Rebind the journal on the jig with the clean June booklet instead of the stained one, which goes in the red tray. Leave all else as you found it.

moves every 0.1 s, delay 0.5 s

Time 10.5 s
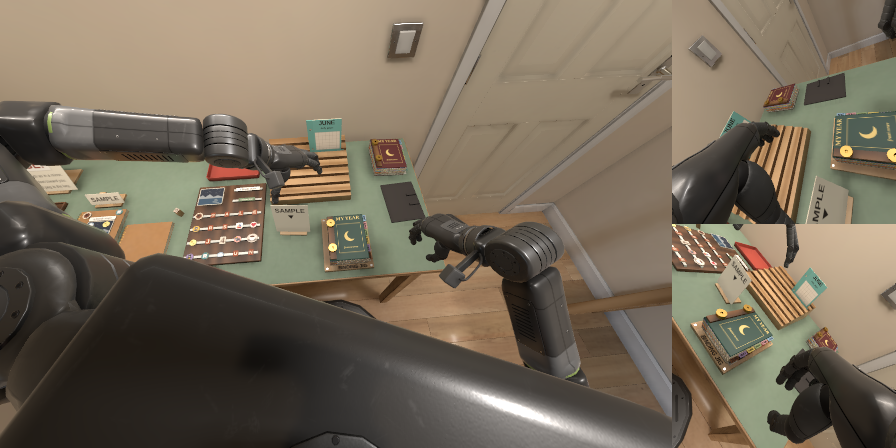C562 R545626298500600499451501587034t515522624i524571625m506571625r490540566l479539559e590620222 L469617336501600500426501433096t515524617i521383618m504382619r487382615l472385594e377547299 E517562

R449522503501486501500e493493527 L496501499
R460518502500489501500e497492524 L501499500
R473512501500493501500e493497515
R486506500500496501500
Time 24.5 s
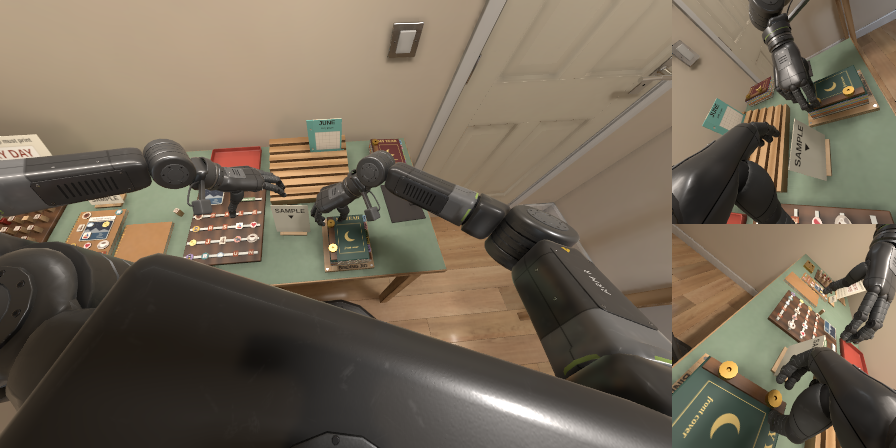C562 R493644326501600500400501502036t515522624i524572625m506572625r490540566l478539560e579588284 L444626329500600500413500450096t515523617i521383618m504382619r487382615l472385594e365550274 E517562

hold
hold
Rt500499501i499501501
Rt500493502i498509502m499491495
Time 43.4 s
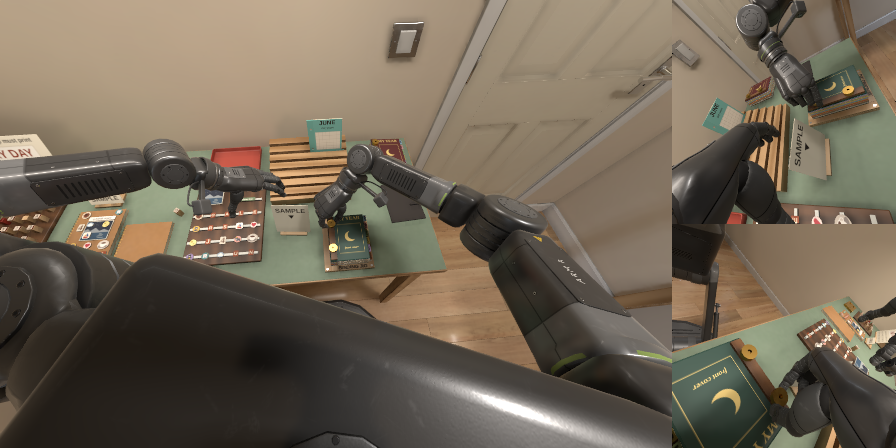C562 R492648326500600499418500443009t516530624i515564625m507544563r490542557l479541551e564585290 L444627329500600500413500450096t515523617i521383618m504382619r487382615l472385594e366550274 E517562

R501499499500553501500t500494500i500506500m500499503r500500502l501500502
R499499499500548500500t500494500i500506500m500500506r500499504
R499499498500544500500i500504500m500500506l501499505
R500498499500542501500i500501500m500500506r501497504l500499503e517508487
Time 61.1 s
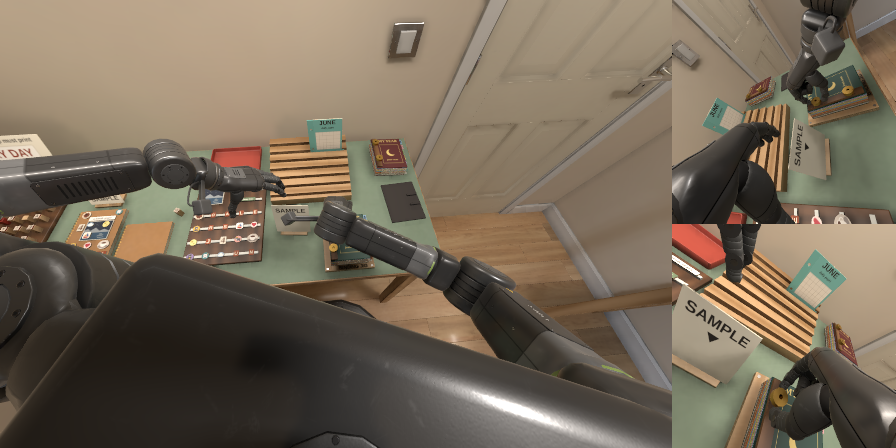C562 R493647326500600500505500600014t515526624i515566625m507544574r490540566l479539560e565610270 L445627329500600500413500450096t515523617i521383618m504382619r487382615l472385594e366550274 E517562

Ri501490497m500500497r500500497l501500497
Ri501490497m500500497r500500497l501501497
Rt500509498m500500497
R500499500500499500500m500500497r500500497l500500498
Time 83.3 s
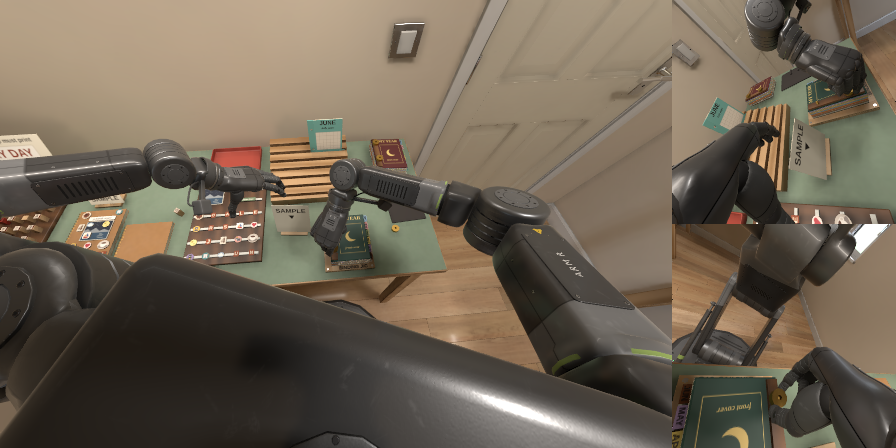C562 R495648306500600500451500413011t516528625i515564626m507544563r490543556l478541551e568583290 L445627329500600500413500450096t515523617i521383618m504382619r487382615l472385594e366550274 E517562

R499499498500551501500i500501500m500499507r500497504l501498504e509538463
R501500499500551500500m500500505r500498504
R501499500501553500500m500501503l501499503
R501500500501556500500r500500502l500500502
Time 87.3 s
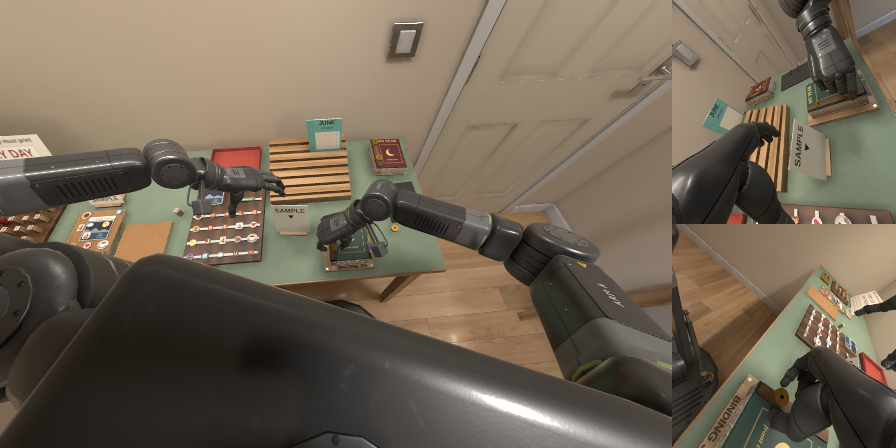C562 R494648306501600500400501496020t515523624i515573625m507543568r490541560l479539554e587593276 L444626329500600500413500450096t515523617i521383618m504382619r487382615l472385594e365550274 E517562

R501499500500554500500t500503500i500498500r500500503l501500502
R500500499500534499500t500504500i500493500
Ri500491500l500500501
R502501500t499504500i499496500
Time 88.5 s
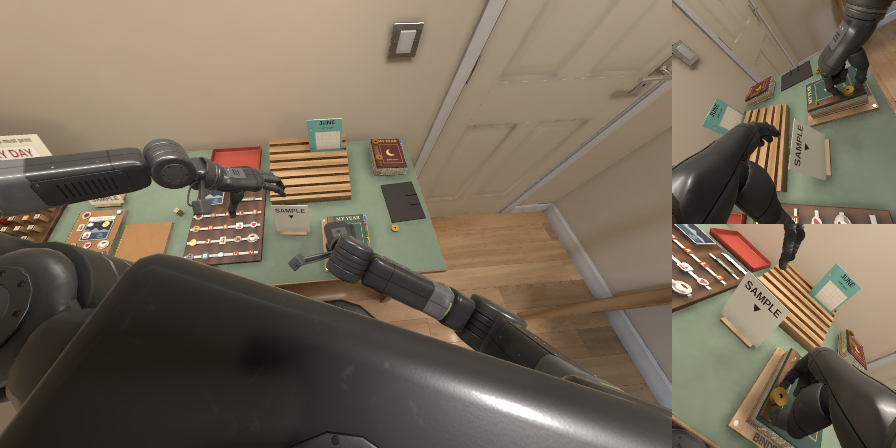C562 R494648306500600500484500599013t515528624i515567625m506543574r490541566l479539559e570619253 L444626329500600500413500450096t515523617i521383618m504382619r487382615l472385594e366550274 E517562

Rt501510497i501490497m500500497r500500497l500500497
Rr500500497
Rt500509497i501489497m500500497r500500497l501501497
Rm500500497r500500497
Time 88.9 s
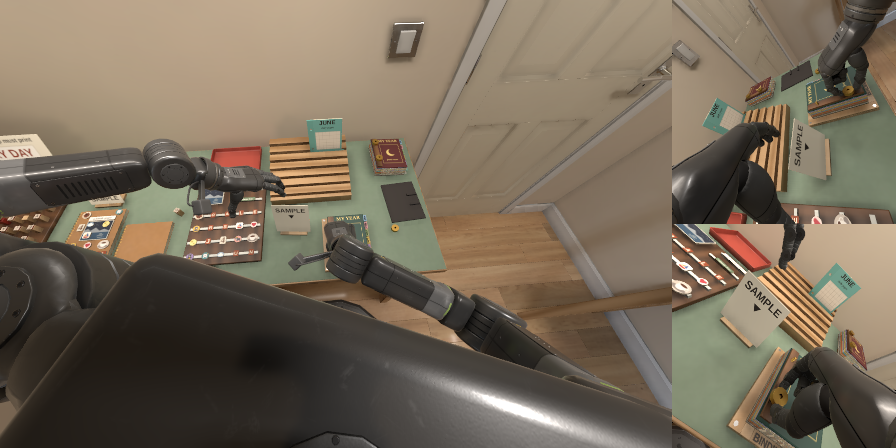C562 R494648306500600500484500599010t515530624i515565625m506544573r491540564l479539558e570619253 L444626329500600500413500450096t515523617i521383618m504382619r487382615l472385594e366550274 E517562

R501499500500495500500t501510498i502490498m500500497l500501498
R501499500500475500500m500500497r500500497l500500498e524486512
R501500500500454500500
R502500500499443500500m500500497r500501498l500501498
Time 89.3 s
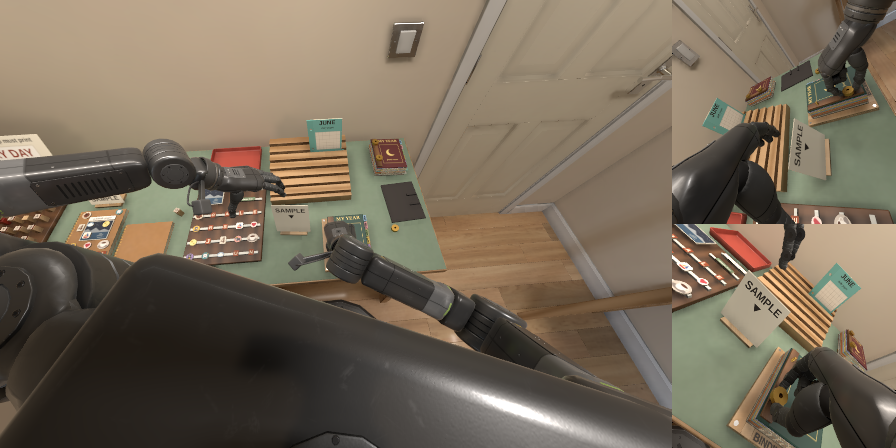C562 R494648306500600500484500599008t515531624i515565625m506544571r490540562l479539556e570619253 L444626329500600500413500450096t515523617i521383618m504382619r487382615l472385594e366550275 E517562

R501500499499442501500
R501499499499445501500t500509497m500500497r499501498l500501498
R501499500499448501500
R501500500499450501500
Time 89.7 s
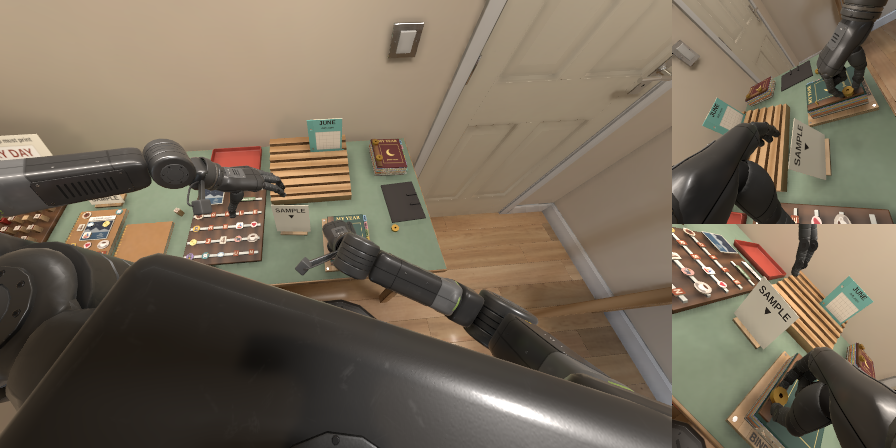C562 R494648307501600500461500592008t515532624i516565625m507544567r490540559l479540554e574617255 L444626329500600500413500450096t515523617i521383618m504382619r487382615l472385594e366550275 E517562

R501499500500451501500m500501499r500502499
R501499499500450500500
R501500499500446500500
R500500499499443500500
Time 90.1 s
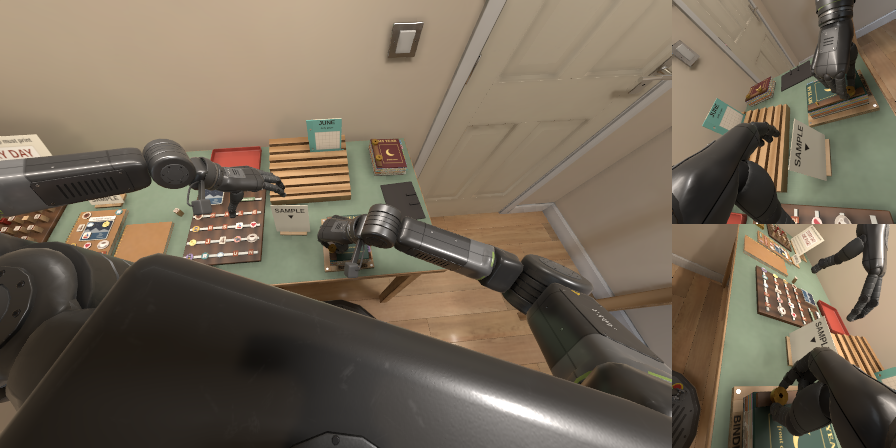C562 R494648306501600500407501537008t515532624i516565625m507544564r490541557l478541552e588602267 L444626329500600500413500450096t515523617i521383618m504382619r487382615l472385594e365550274 E517562

R500499499499442500500
R500499498499451500500t501505499i501494499
R501499499500473501500t500501500i500499500
R502499499500502500500t500499500i500501500
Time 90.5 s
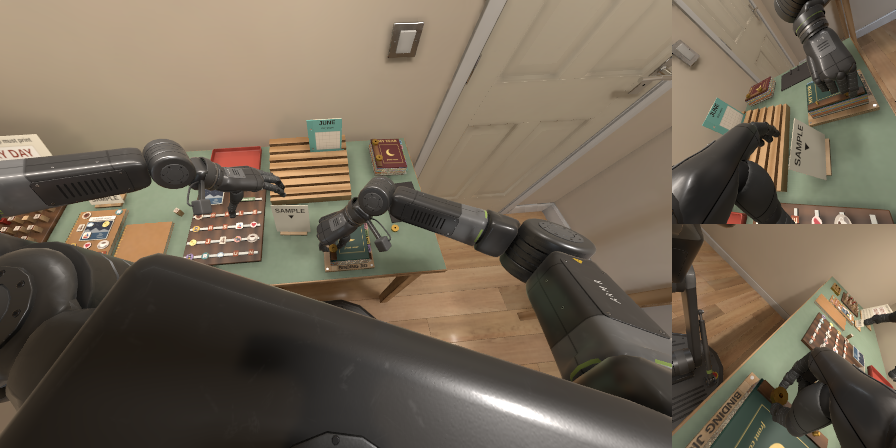C562 R494648307501600501406501466008t515532624i516565625m507545563r490542556l478541551e585590280 L444627329500600500413500450096t515523617i521383618m504382619r487382615l472385594e365550274 E517562

R502499499501532500500t500499500i500502500
R502499499501550500500t500498500i500502500e543509482
R502498499500557500500t500498500i500503500
R500498499500558501500t500493500i500505500m500499504r500498502l500499502
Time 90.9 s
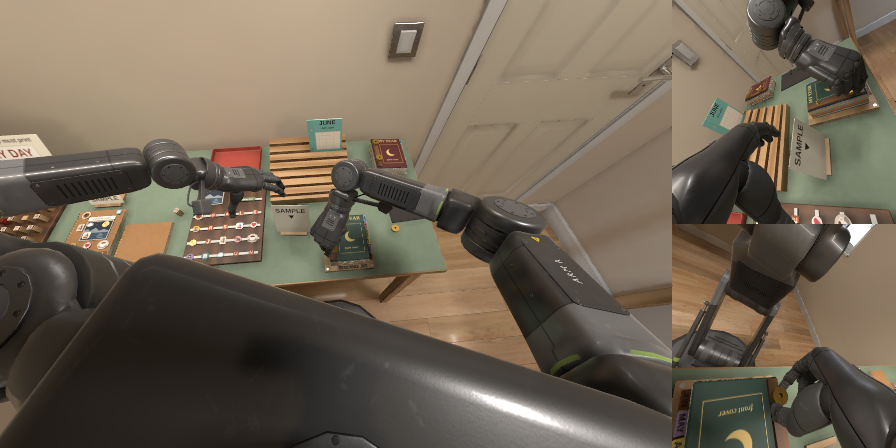C562 R494648306500600500448500415009t515532624i516565625m507545563r490543556l478541551e567586289 L444627329500600500413500450096t515523617i521383618m504382619r487382615l472385594e366550274 E517562

R498498498500556502500i500505500m500499506r500498506l500498505e528526465
R499498499501553501500i500503500m500500506r500500505l500499504e516538459
R500499499501553500500i499500500m500500506r500500503
R501499500501554500500m500500505r500500502l501500502
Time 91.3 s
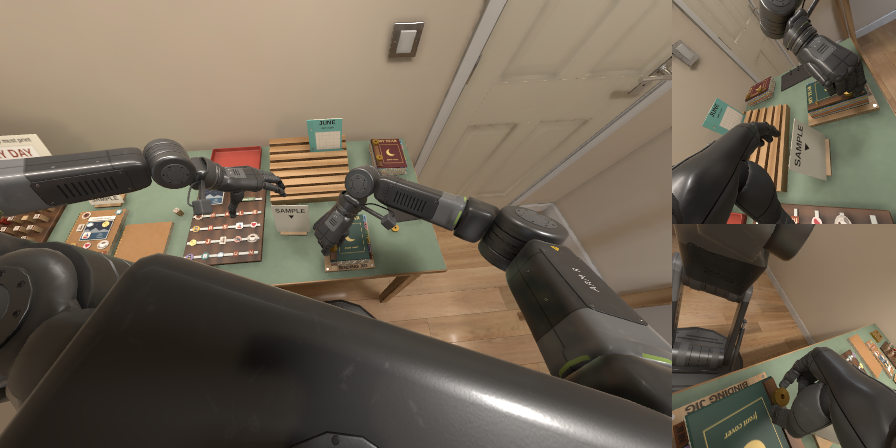C562 R495648306501600500424501435012t515529624i516567626m507545563r490543556l478541551e575588285 L445626329500600500413500450096t515523617i521383618m504382619r487382615l472385594e366550274 E517562

R500499500501556501500t500499500i500499500m500499504r500500502
R500499500501557500500m500500502r500500502l500500502
R500499500501559500500m500500502r500500502l500500502
R501499500501555500500t500502501i500496500r500499503l500499503e454528479
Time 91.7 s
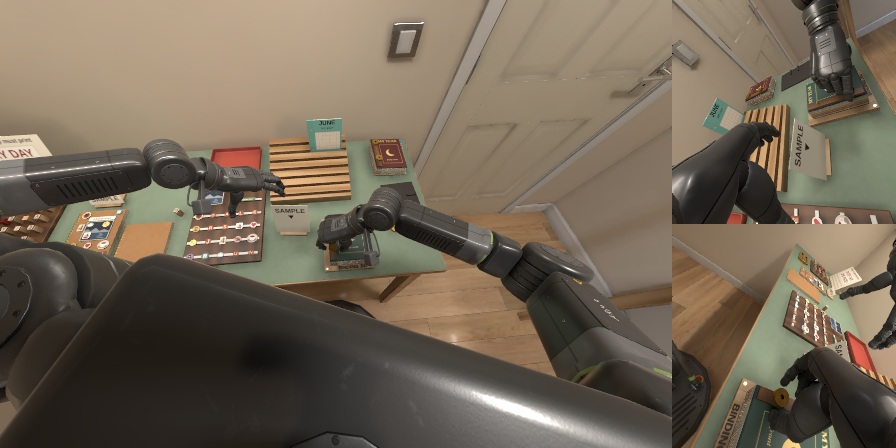C562 R494648306501600499402501518021t515523624i515573626m507544569r490541561l478540555e587598272 L444627329500600500413500450096t515523617i521383618m504382619r487382615l472385594e365550274 E517562

R501500500501536499500t500504501i500494500
Rt500505500i500494500
Rt500506500i500494500
Rt500503499i500497499
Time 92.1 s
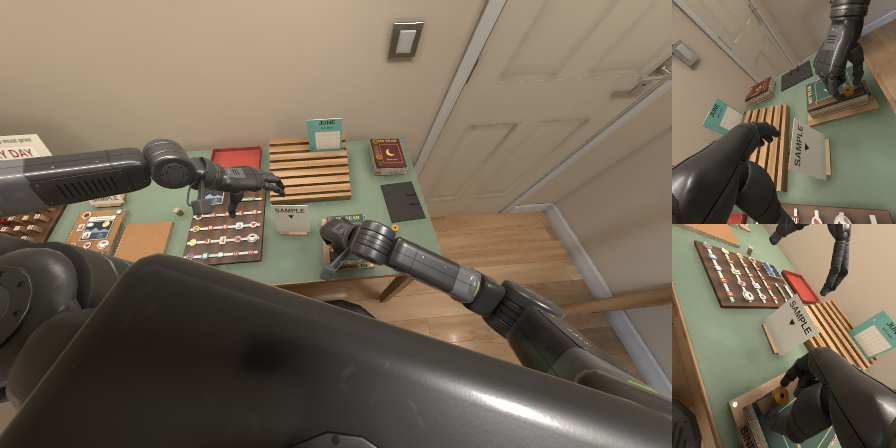C562 R494648306500600499444501583021t515522624i515572626m507544573r490541563l478540557e582612258 L444626329500600500413500450096t515523617i521383618m504382619r487382615l472385594e365550274 E517562

R501499500500500500500t500506498i500494498m500500498r500500499l501501499
Rt501509497i501490497m500500497r500500497l501500497
R500499500500496500500t501510497i502490497m500500497l501500497
R500499500500477500500t501509498i502490497m500500497r500500497l501500497
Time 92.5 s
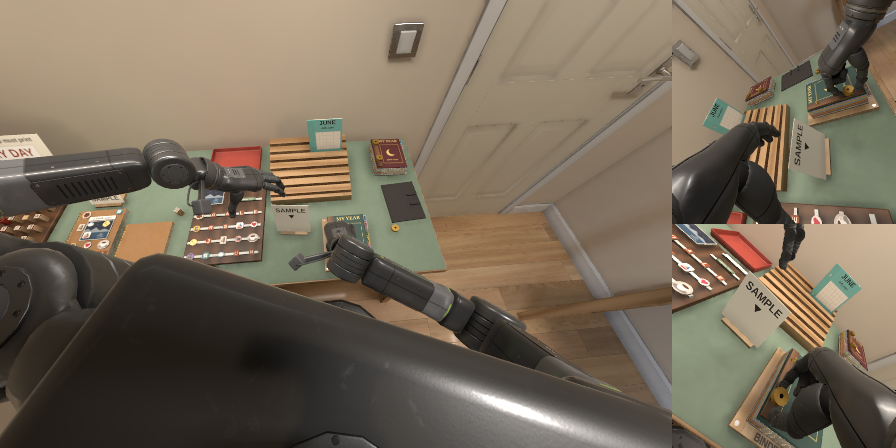C562 R494648306500600500484500599015t515526625i515567626m507544575r490540566l478539560e570620253 L444626329500600500413500450096t515523617i521383618m504382619r487382615l472385594e366550275 E517562

R501499500500456500500m500500497r500500497l501500497
R502499500500444501500m500500497r500500497e546464528
R502499500500442501500m500500497r500500497l500500498
R502498500500444501500
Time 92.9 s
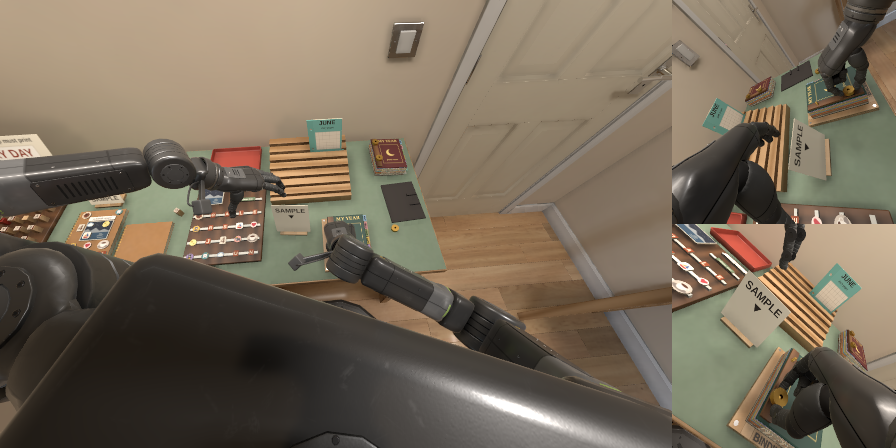C562 R494648306500600500484500599009t515530624i515564625m507544573r490540565l479539559e570620252 L444626329500600500413500450096t515523617i521383618m504382619r487382615l472385594e366550274 E517562

R501499500499448501500m500500497r500501497l500501498
R501499500499449501500e499467533
R501499500499450500500m500500497l500501498
R501499499500448500500
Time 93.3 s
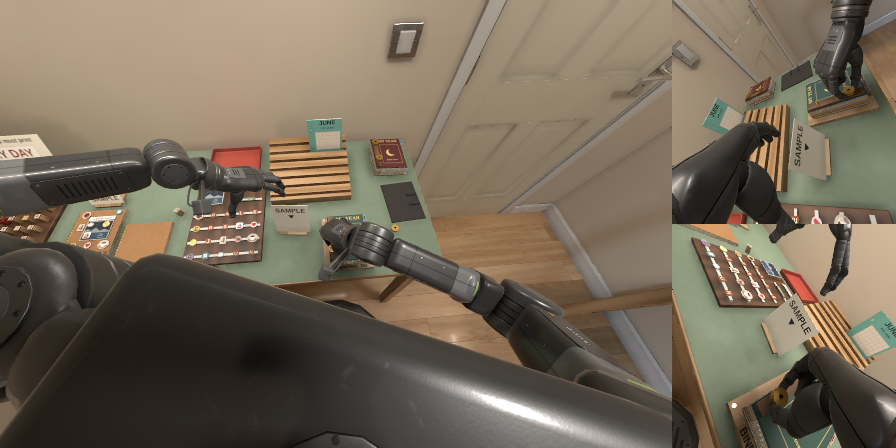C562 R494648307501600500429500571009t516530624i516564625m507544569r490540560l480539555e582612259 L444626329500600500413500450096t515523617i521383618m504382619r487382615l472385594e365551275 E517562

R501499499500445500500m500501498r499501499l500501499
R501499499499442501500
R501499499499442501500
R501498499500452500500t500505499i501494499
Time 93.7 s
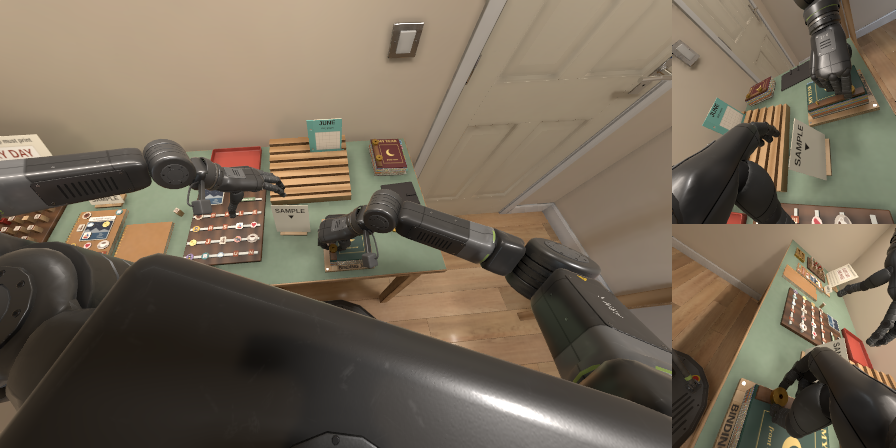C562 R494648306501600500401501512009t516530624i516564625m507544566r491541558l479540553e589596273 L444627329500600500413500450096t515523617i521383618m504382619r487382615l472385594e366550274 E517562

R501498499500474500500t500501500i500499500
R501498499500502500500t500499500i500501500
R502498499500531500500t500499500i500502500
R502498499501551500500t500498500i500502500e543510481
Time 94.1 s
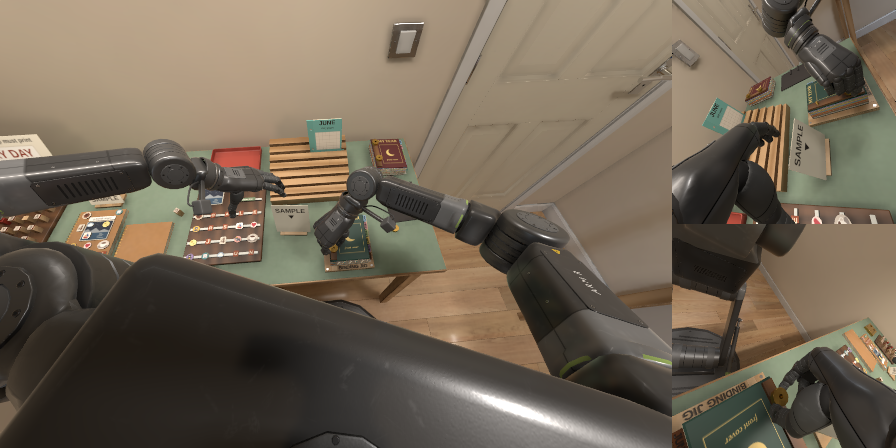C562 R494648306500600500427500431009t516530624i516564625m507545563r490541557l479541551e576590284 L444627329500600500413500450096t515523617i521383618m504382619r487382615l472385594e366550274 E517562

R502499499501558500500t500498500i500502500
R500499499500557501500t500495500i500505500m500499504r501499502l500499502
R499498500500553501500t500495500i500506500m500500506r500499506l500498505e529515473
R499498500500549501500t500496500i500504500m499500506
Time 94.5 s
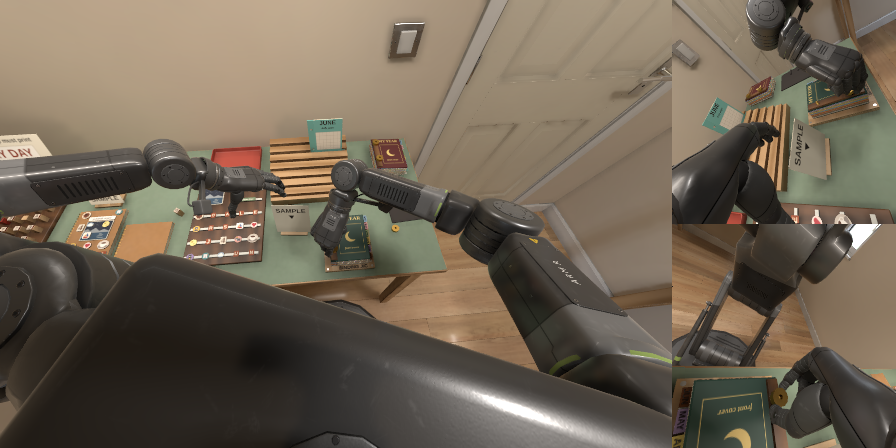C562 R494648306500600500445500416012t516529624i516565625m507545563r490541557l478541551e567587288 L445627329500600500413500450096t515523617i521383618m504382619r487382615l472385594e366550274 E517562

R500499499500549501500m499500506
R500500498500549501500m500499505r500500502l501500502
R500499499501551500500t500499500m500499504r500500502
R501499500501555500500r500500502l501500502
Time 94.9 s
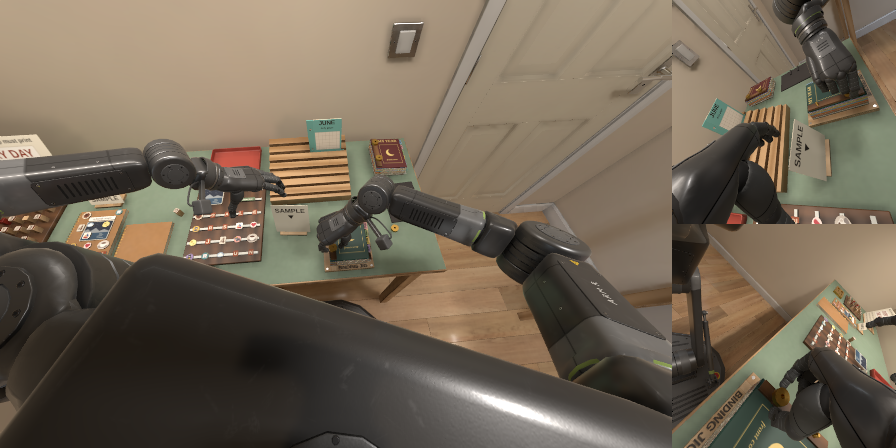C562 R494648306501600500402501481017t515525624i516570625m507544565r490541558l478540552e584592279 L444626329500600500413500450096t515523617i521383618m504382619r487382615l472385594e365550274 E517562

R501499500500558500500r500500502l500500502
R501500500500558500500r500500502l500500502
R500500500500544500500t500504500i500494500
R501501500500523499500t500505500i500490500
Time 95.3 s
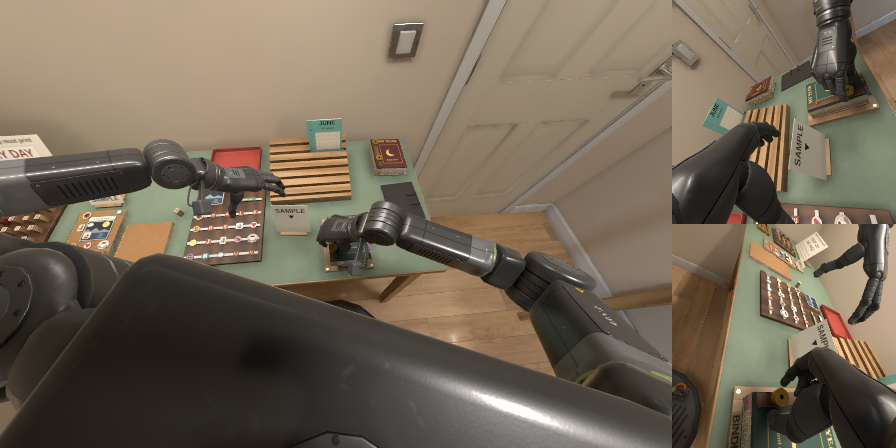C562 R494648306500600500413500549021t515522624i516573625m506544573r490540563l479539557e589600268 L444627329500600500413500450096t515523617i521383618m504382619r487382615l472385594e365550274 E517562

Rt500504500i500495500
R502501500t500503501i500495500
Rt499503501i499500500
Rt499504500
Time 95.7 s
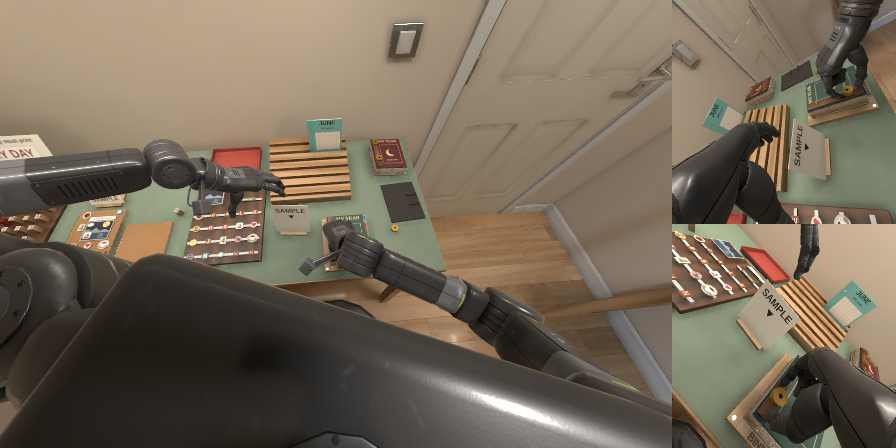C562 R494648307499600500474500597021t515522624i516572625m506543574r490540565l479539559e576616256 L444627329500600500413500450096t515523617i521383618m504382619r487382615l472385594e366550275 E517562

Rt500502499i500496499
Rt501505498i501492498m500500498r500500498l500500498
Rt501509497i502488496m500500497r500500497l501500497
Ri502489497m500500497
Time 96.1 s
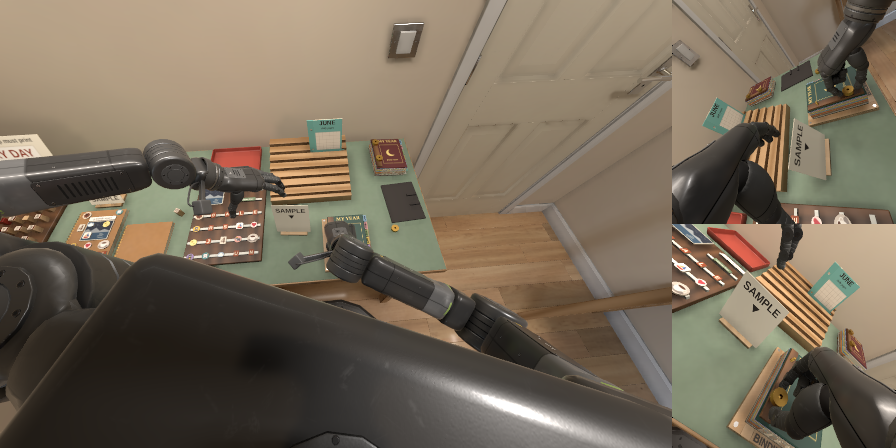C562 R494648307500600500485500599013t515526624i516566626m506543574r490540566l479539560e570619254 L444627329500600500413500450096t515523617i521383618m504382619r487382615l472385594e366550275 E517562

Rt501510497i502489497m500500497r500500497l501501497
Rm500500497r500500497
Rm500500497l500500498
Rt501509498i501489497m500500497r500500497l500500498
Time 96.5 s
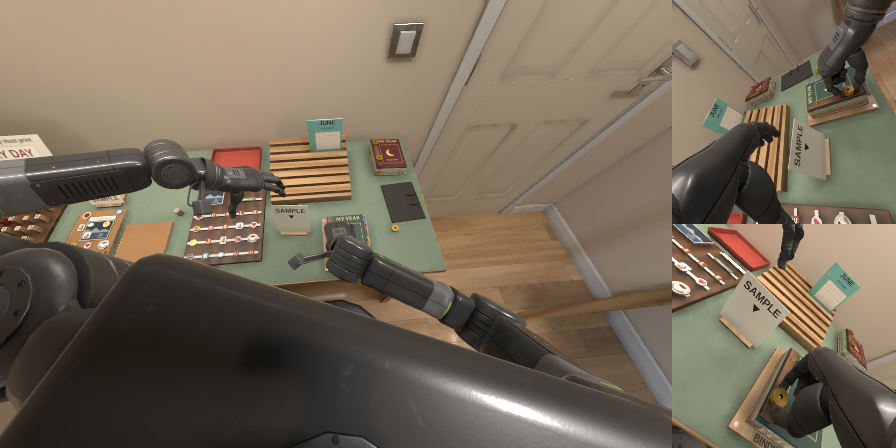C562 R494648307500600500485500599010t515529624i515564625m506543574r490540565l479539559e570619254 L444627329500600500413500450096t515523617i521383618m504382619r487382615l472385594e366550275 E517562

R501499499500485500500
R500499499500463500500m500500497r500501497l500501498
R501499500500447500500e545469524
R502499500500443501500m500500497l500501498
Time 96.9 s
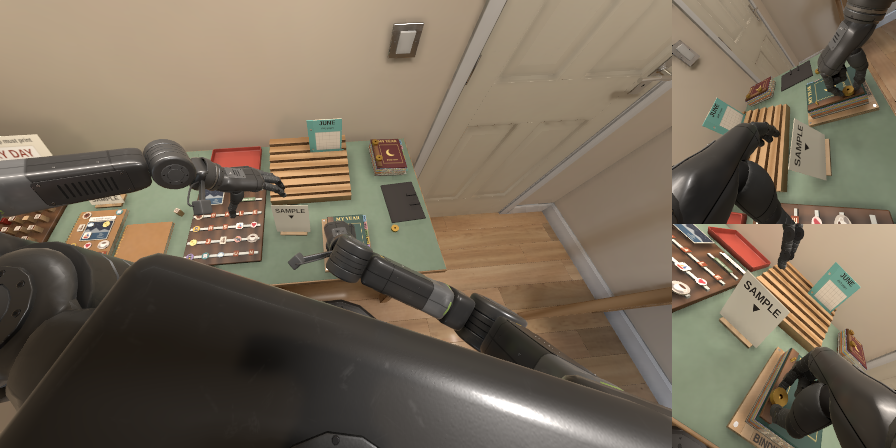C562 R494648307500600500485500599009t515530624i516564625m506544569r490540561l479540555e570619254 L444627329500600500413500450096t515523617i521383618m504382619r487382615l472385594e366550275 E517562

R502499500499444501500m500501498r500501499
R501499500499447501500
R501499500500449501500
R501499500500450501500m500501499r499501499l500501499
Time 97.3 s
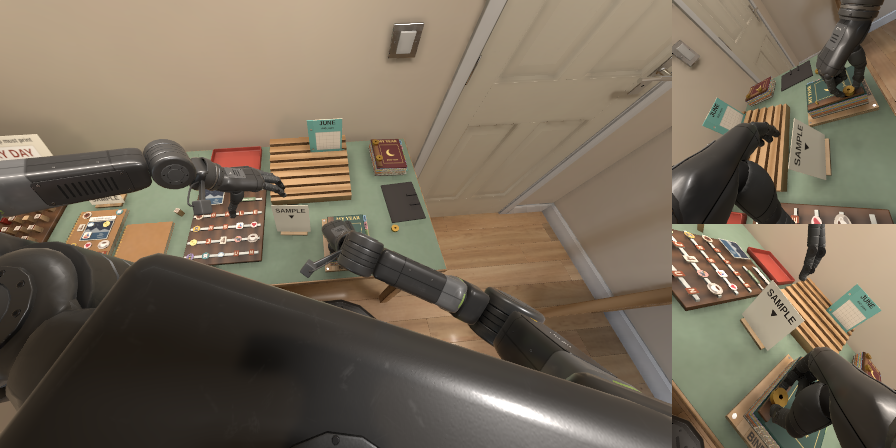C562 R494648306501600500453500588009t516530624i515563625m506544566r490541558l479540553e577616256 L444627329500600500413500450096t515523617i521383618m504382619r487382615l472385594e366550275 E517562

R501499500500450500500
R501499500499447500500
R501499499499445500500
R501499499500442500500
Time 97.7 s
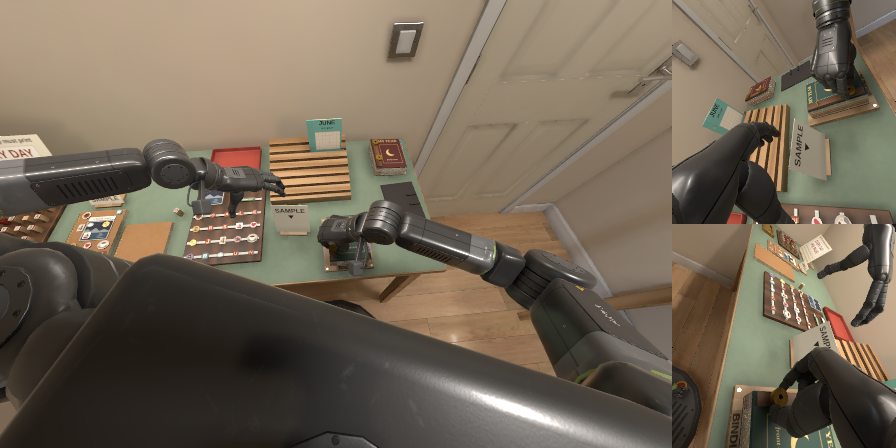C562 R494648306501600500404500529009t516530624i515563625m506545563r490542557l478541551e589600269 L444627329500600500413500450096t515523617i521383618m504382619r487382615l472385594e365550274 E517562

R501499499500444500500t499507498i501491498
R501498499500462500500t500503499i501497499
R501498499500486500500t500499500i500501500
R502498499500517500500t500499500
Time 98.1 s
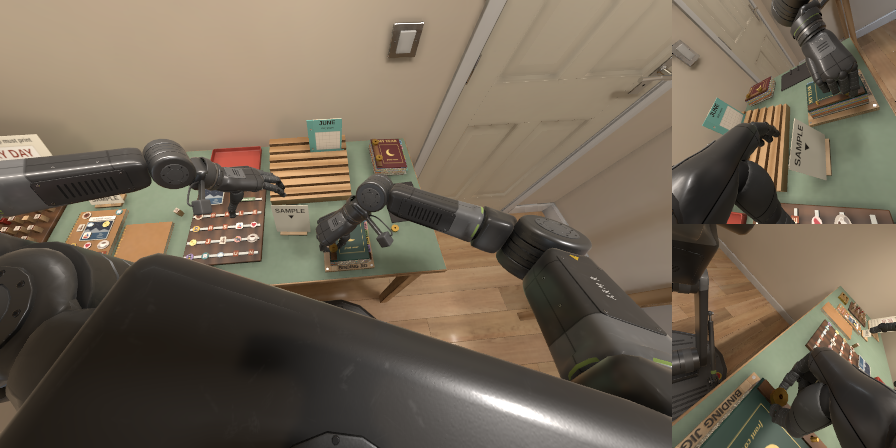C562 R494648307500600501406501466009t516530624i515563625m506545563r490542556l478542551e583590281 L444627329500600500413500450096t515523617i521383618m504382619r487382615l472385594e366550274 E517562

R502499499500543500500t500498500i500502500
R502499499500556500500t500498500i500502500e547510478
R501499499500559501500t500495500i500505500m500500501r500500501l500500501
R500498499500556501500t500495500i500506500m500499505r500500503l500498504e535516472
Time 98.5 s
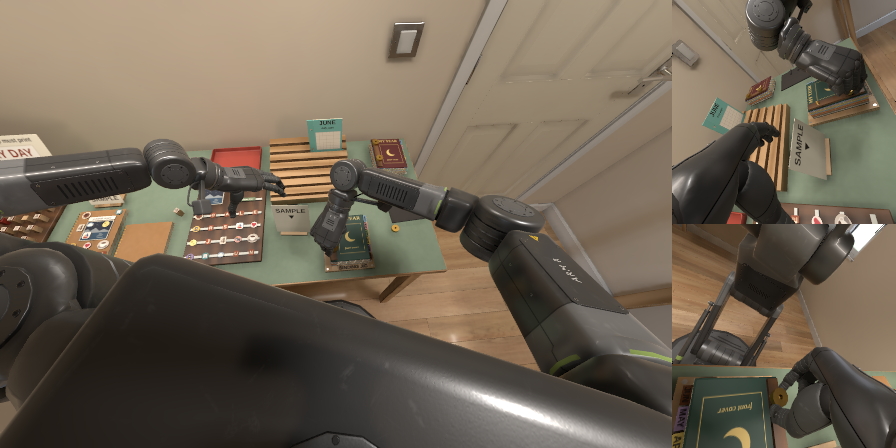C562 R494648306500600500452500412010t516530624i515564625m506545562r490542556l478542550e567586289 L444627329500600500413500450096t515523617i521383618m504382619r487382615l472385594e366550274 E517562

R499499499500553501500i500505500m500498507r500499504l501497504e522532463
R499499499501552501500t500498500i500502500m500498507r500498507l501499503e510537461
R500499499501553500500m500500506l501498503
R501499499501554500500m500500505r500500503l501499503
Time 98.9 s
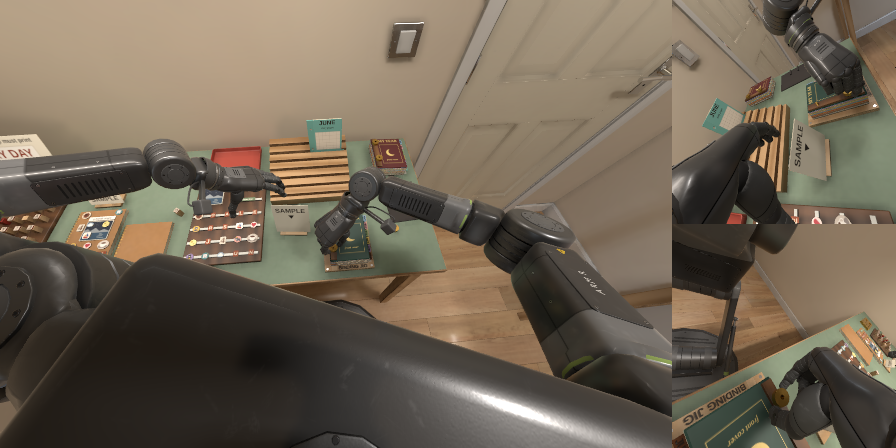C562 R494648306501600500412501452015t516527624i515567626m506545562r490542556l478542550e578589284 L445626329500600500413500450096t515523617i521383618m504382619r487382615l472385594e365550274 E517562

R500499500500556500500m500500502r500500502l501499503
R500499500500558500500m500500502r500500502
R500500500501559500500l500500502e455534475
R501500500501548500500t500504501i500495500r500500501l500501502
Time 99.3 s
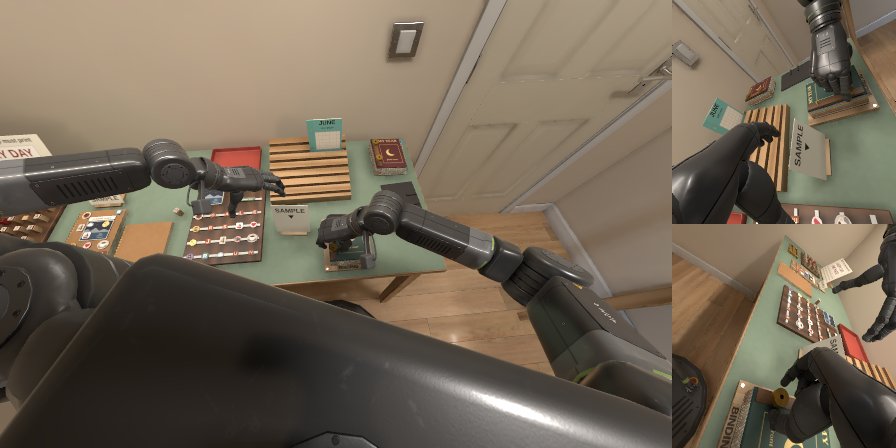C562 R494648306500600500402500518020t515523624i515573626m506543569r490541561l478540555e588599270 L444626329500600500413500450096t515523617i521383618m504382619r487382615l472385594e365550274 E517562

R501500500501526499500
Rt500504500i500495500
R501501500500500499500t500506500i500494500
R501500500t500503499i500497499
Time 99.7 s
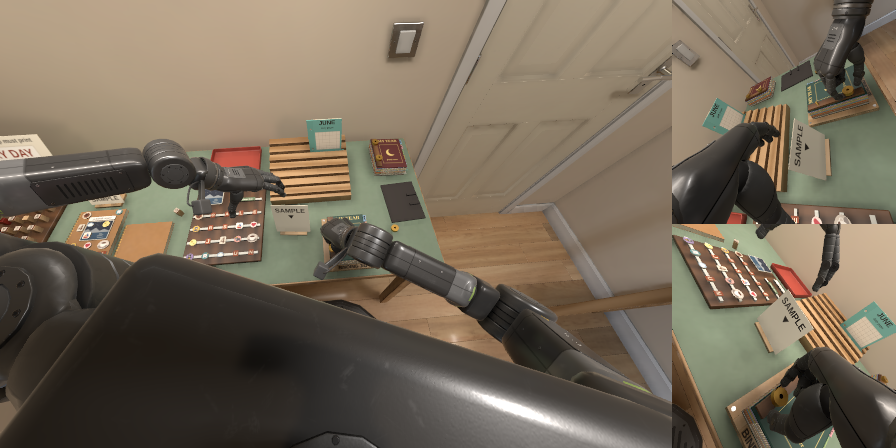C562 R494648306499600499453500588021t515522624i515572626m507543574r490540565l479538558e580614257 L444626329500600500413500450096t515523617i521383618m504382619r487382615l472385594e365550274 E517562

Rt500507498i501493498m500500498r500500499l500500498
Rt500510497i501490497m500500497r500500497
R500499500500489500500t500511497i501489497m500500497l501500497
R500499500500468500500m500500497r500500497
